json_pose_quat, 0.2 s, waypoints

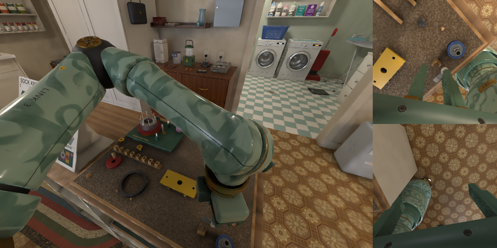R 402 -363 232, -1 0 -100, 0 -100 0, 110. L 348 32 125, 1 1 -100, -87 -49 -1, 26. Base. Camera 197 35 469, 73 33 -60, 41 -91 0
{"right": {"position": [0.402, -0.363, 0.232], "rotation": [0.000, -1.000, 0.001, 0.005], "gripper": 0.110}, "left": {"position": [0.348, 0.032, 0.125], "rotation": [0.005, -0.864, 0.504, -0.001], "gripper": 0.026}, "base": [0.000, 0.000, 0.000]}

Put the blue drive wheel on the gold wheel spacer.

{"right": {"rotation": [0.001, -1.000, 0.001, 0.004]}, "left": {"position": [0.326, -0.003, 0.121], "rotation": [0.000, -0.864, 0.504, -0.001]}}
